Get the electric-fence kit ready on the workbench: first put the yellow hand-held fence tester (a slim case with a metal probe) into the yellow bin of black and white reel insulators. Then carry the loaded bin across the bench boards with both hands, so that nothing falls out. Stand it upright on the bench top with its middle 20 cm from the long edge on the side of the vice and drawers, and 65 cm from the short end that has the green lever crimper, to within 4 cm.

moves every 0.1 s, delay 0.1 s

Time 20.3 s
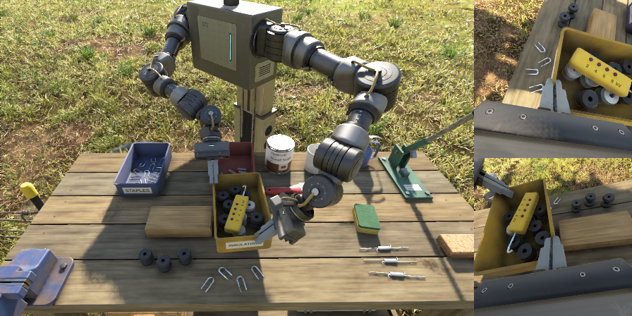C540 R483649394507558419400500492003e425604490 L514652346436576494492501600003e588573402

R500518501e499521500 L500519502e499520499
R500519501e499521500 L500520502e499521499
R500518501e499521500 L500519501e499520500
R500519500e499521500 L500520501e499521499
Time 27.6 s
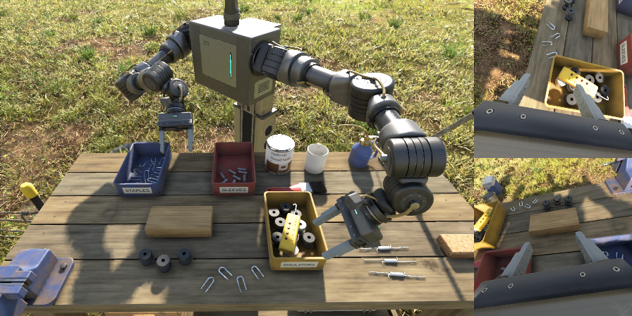C540 R452635419507557418400500491080e394615503 L551639339435576500500500600080e586577402

done
